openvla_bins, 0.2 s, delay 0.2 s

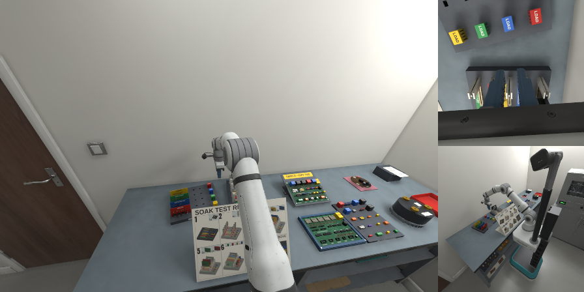R 1 182 925, 1 87 49, -14 -49 86, 16. Base. Camera 791, 0 -87 -49

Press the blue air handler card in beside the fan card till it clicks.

93 139 113 129 123 125 37 128 128 128
